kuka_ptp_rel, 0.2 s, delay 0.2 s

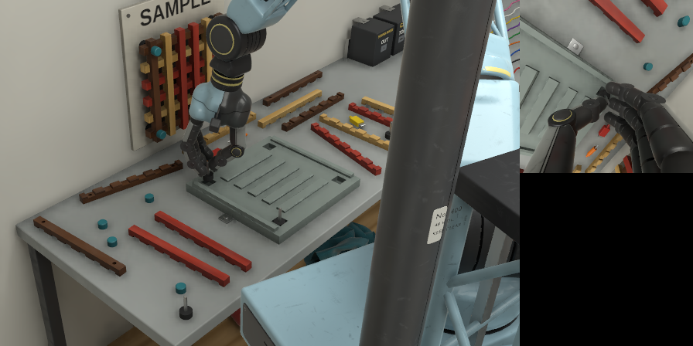R joints 27 43 33 112 -31 27 -29, 700 36 914, 11 15 -98, 58 79 19, 0, tips 0 -11 176, 30 7 177, 0 13 179, -30 7 177. Torso joints 559. Camera -377 513 1676, 73 -40 -56, -47 -88 2

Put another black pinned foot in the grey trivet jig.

PTP_REL {A1 0.42, A2 0.37, A3 0.16, A4 0.21, A5 0.02, A6 -0.58, A7 -0.33}
GRIP(0.0)
